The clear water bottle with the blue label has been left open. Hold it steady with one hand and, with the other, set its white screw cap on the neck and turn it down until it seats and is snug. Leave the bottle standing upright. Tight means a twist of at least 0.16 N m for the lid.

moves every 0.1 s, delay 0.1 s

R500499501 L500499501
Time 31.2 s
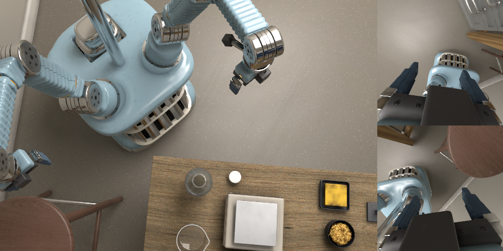C578 R394754269500600500424500435094e386731341 L541754337500600500424500435094e512735400

R500496501 L500496501
R500490501e500492500 L500491501e500492500
R499483500e500483500 L499483501e500483501
R499476501e500477500 L500476501e500477500
R500471501e500477497 L500471501e501477496
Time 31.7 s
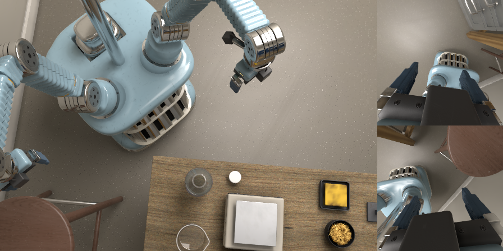C578 R393750269500600500424500435094e386728340 L541750337500600500424500435094e512732400

R500471501e500478497 L500471500e500478496
R500475500e500478499 L500475500e500478498
R500477501e500478500 L499477501e500478500
R500477501e500478500 L499477501e500478501
R499477501e500478500 L500477501e500478500
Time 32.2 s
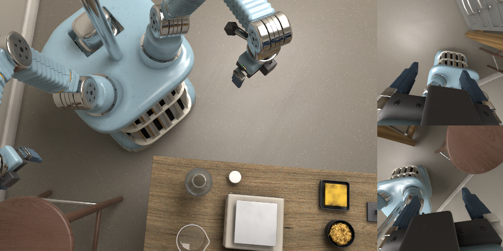C578 R394737269500600500424500435094e386717340 L541737337500600500424500435094e512720399

R499477501e500478500 L500477501e500478500
R500480501e500478502 L500480501e500478502
R500487501e500481504 L499487501e500481505
L500494501
hold
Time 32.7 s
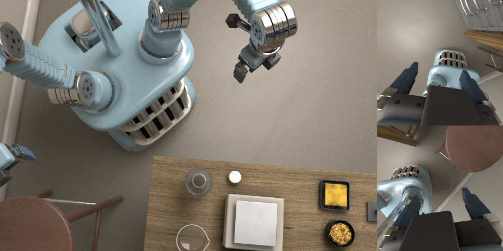C578 R394729270500600500424500435094e386705341 L541729337500600500424500435094e512708400

hold
hold
L499498501
L499498500499500500462
R505498499498498498500 L498499495498502498500
R511498496496495496500 L498500488495504496500
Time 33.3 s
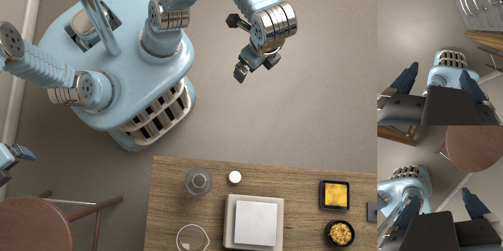C578 R394729269500600500424500435094e386705341 L541728337500600499424500435086e512709400

R519498492493491494500 L496501479491506493500
R525498490491488491500 L495501472488508492500
R528497489490486490500 L494501468487509491500
R529497489491486489500 L495501467486509491500
R529497489491487488500 L494501467485509491500
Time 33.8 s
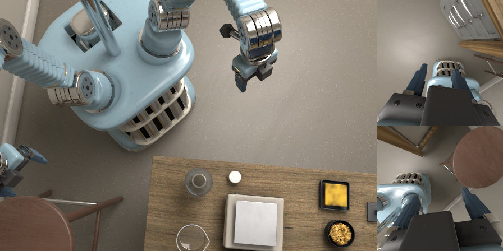C578 R404728265512599489436500423094e384706342 L540730326510598485418500443056e510708402

R529497490492487488500 L494500467485509492500
R529497490492486488500 L494500467485509492500
R530497490493486487500 L494500467484509492500
R530497490493487486500 L493500467484510493500
R530496491494487486500 L492500468484510494500
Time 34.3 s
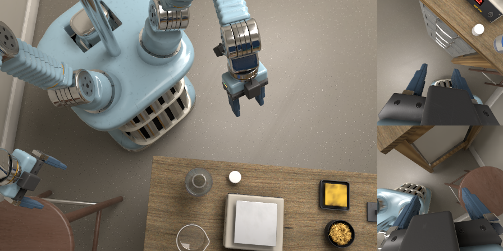C578 R419728260536592483456500410094e382706341 L537731309520589459410500457056e508707406

R529496491495486487500 L493500468484509494500
R529496492495486487500 L493500469484509495500
R530496492496487486500 L493500469483509495500
R529496492497487486500 L493499469483510496500
R529496493498486486500 L493499470483510497500
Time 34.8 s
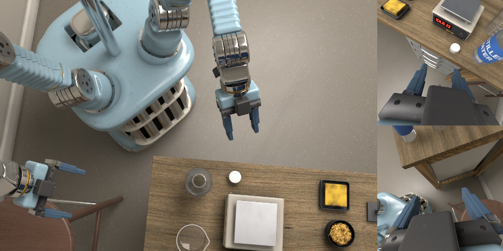C578 R434727255560579487478500402094e380707336 L533732292519572434404500472056e508707408

R529496493498486485500 L493499471483509497500
R528496494499487486500 L494500474484509497500
R525495494499488487500 L495500477485508498500
R519496496499491490500 L497500483488506499500
R512497498500494493500 L499499490492504500500
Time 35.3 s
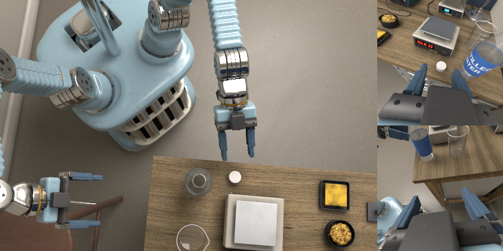C578 R448725251578562501502500400094e381708325 L530732278511551414401500488056e510708407

R506497500 L500498497496502500500
L500498500498501500500
hold
L500499501
hold
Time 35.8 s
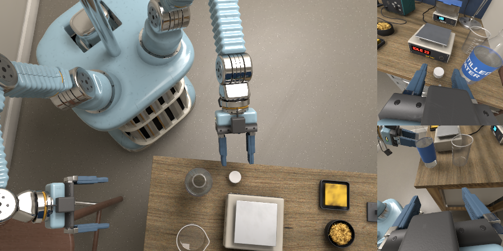C578 R452725250582558506507500400094e382708322 L530732275507544410400500492056e511708406

hold
hold
R499498502 L499497502
hold
hold
R500498502
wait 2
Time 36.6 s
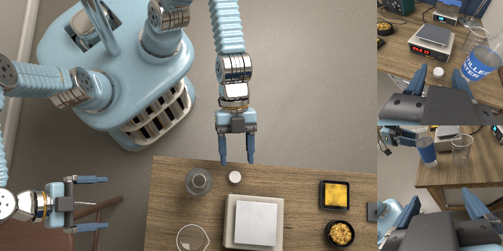C578 R451725251582558506507500400094e382708322 L530732275507544410400500492056e511708406

L500507494
L500515487
L500522483
L500522483
R500498501 L500518487
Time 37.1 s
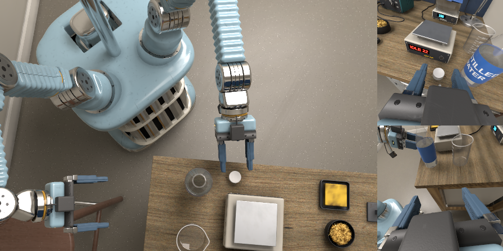C578 R452725251582558506507500400094e382708322 L530737270507544410400500492056e512709402

L500512491
L500507495
L500504497
hold
L500499501
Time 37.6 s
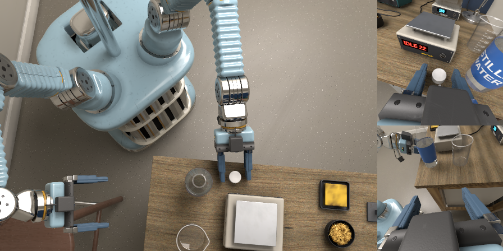C578 R452725251582558506507500400094e382708322 L530744265507544410400500492056e513710397

hold
hold
L500498501500500500460
L500498501500500500460
L500498501500500500460
L500498501500500500461
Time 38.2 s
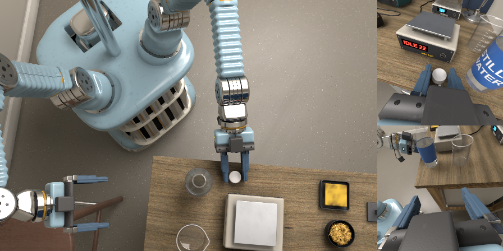C578 R452725251582558506507500400094e382708322 L530745265507544411400500492032e513710397

hold
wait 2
L500497501
R502498501500499499500 L500491501
R505499500500498497500 L499481502
R511499500500496495500 L496467504500498500500
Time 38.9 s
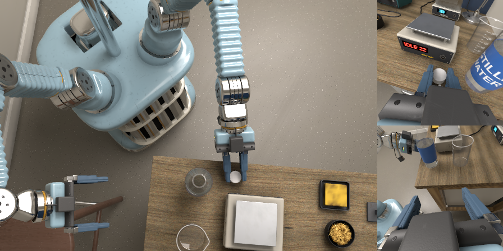C578 R452724250582556507508500400094e382708322 L530741265507544411400500492030e513710397

R516499500500494494500 L492453507499496500500
R521499500501493493500 L486445510500493500500
R523500501501492492500 L482443513500490500500
R525501502501492492500 L477446515500487499500
R528501504501493492500 L473449516500484499500
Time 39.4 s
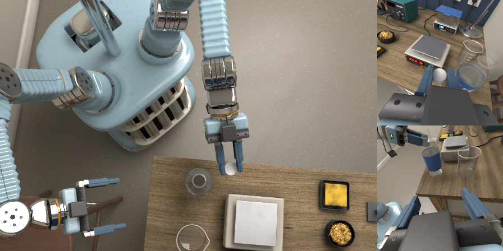C578 R461725250587547517519500402094e385709316 L524719269517544412402500481030e507707399

R530500505502493493500 L472455515500482500500
R531500506502494494500 L471462513499480500500
R531501507501495494500 L472471508499479500500
R530501509501495495500 L474478504500479500500
R529501509501496496500 L477486499500479500500
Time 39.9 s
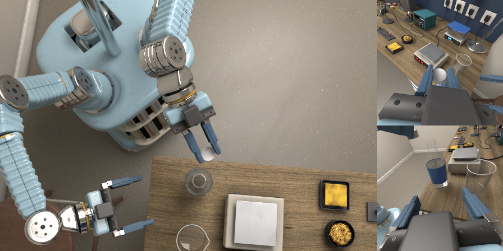C578 R477726253589536528530500405094e389711309 L510700275545544422413500450030e497705395

R530501510501497496500 L479492494500479499500
R527501510501498497500 L482497489500479499500
R522500509501498498500 L486503484500480500500
R515500507 L490506484500484500500
R510500505500499499500 L494505487500489499500
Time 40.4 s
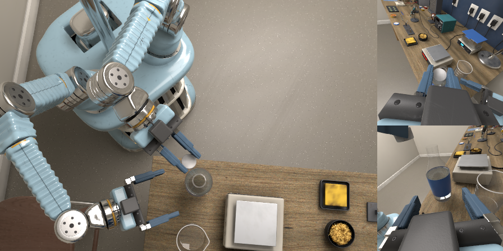C578 R490728257589531533535501406094e394712304 L501698269570544444438500422030e478712369

R506499504 L497502493500494499500
hold
hold
hold
hold
R511500505 L503499499
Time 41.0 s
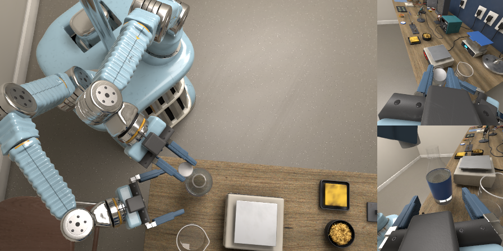C578 R492728258589531534535500406094e394712304 L500699267574544448442501418030e475715364

R523502509 L507499497
R535503513 L511500494
R539503514 L512500492
R534503513 L513500492
R526502510 L513501492
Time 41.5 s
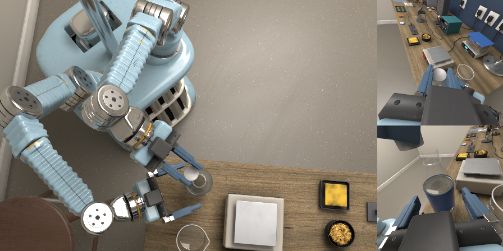C578 R506730263589531534536500407094e400713301 L504700264573544448442501419030e476717360

R516500507 L509502495499500500500
R509499504 L505503497
R504498503 L502501500
hold
hold
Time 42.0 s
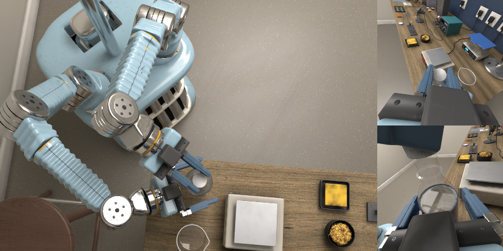C578 R512731265589531534535500406094e402713300 L507701261573544448442500418030e477718359

hold
R500499501500500500468 L500499502
hold
hold
hold
hold
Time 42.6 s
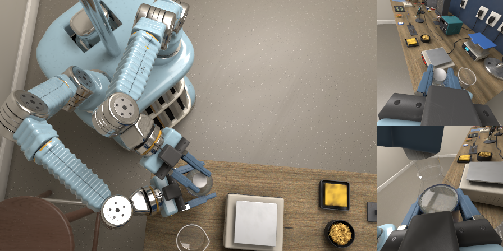C578 R512731265589531534535500406068e402713300 L507701261573544448442500418030e477717359

hold
hold
L500500502
L500501502
hold
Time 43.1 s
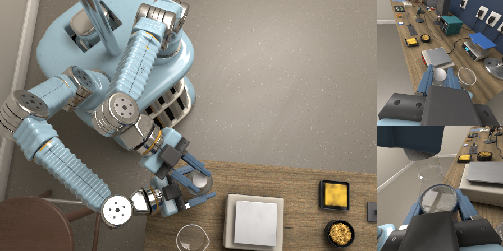C578 R512731265589530534535500406066e402713300 L507702261573544448442500418030e477717359

hold
hold
L500499501
L499500501
L500502501
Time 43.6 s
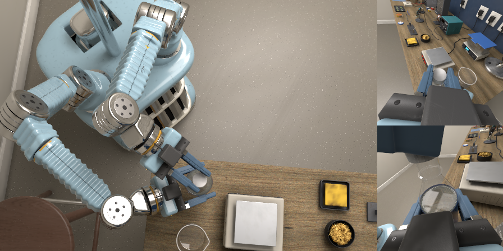C578 R512731265589530534535500406066e402713300 L507702262573544448442500418030e478717360

L500503502
L500503502
hold
hold
L501500501
